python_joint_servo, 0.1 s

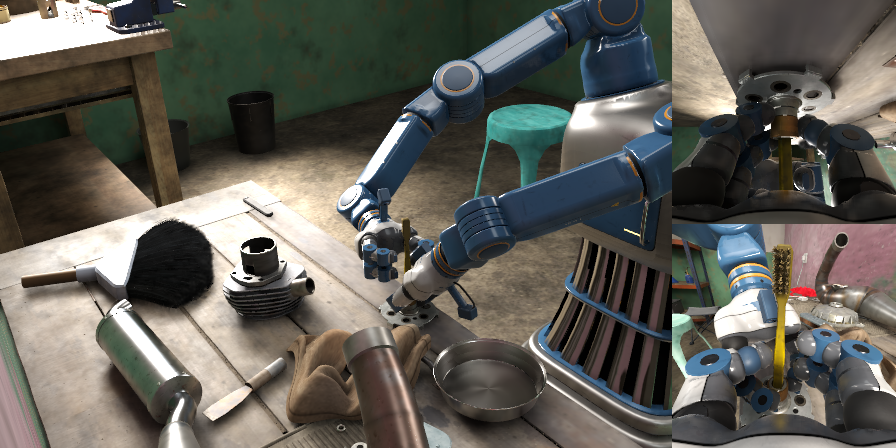R joints 28 99 37 36 35 67 -38, 648 -38 95, 27 96 0, 96 -27 0, 19, tips 0 -22 108, 15 20 110, -15 20 110. L joints 21 96 59 47 -53 49 -157, 646 -21 39, 13 -63 -76, 98 21 0, 16, tips 0 23 115, 16 -17 117, -16 -15 116. Torso joints 8. Camera 1212 746 649, -44 -78 -44, -85 53 -8
right.servo_j([0.484, 1.732, 0.648, 0.627, 0.609, 1.164, -0.667])
right.gripper.move(0.019)
right.move_thumb(0.000, -0.022, 0.108)
right.move_index(0.015, 0.020, 0.110)
right.move_middle(-0.015, 0.020, 0.110)
left.servo_j([0.361, 1.682, 1.024, 0.820, -0.922, 0.861, -2.733])
left.gripper.move(0.016)
left.move_thumb(0.000, 0.023, 0.115)
left.move_index(0.016, -0.017, 0.117)
left.move_middle(-0.016, -0.015, 0.116)
torso.move(0.008)

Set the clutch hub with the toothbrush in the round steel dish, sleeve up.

right.servo_j([0.498, 1.701, 0.652, 0.691, 0.613, 1.133, -0.677])
right.gripper.move(0.020)
left.servo_j([0.362, 1.682, 1.024, 0.823, -0.922, 0.859, -2.733])
left.gripper.move(0.001)
left.move_thumb(0.000, 0.012, 0.109)
left.move_index(0.010, -0.006, 0.111)
left.move_middle(-0.011, -0.009, 0.113)
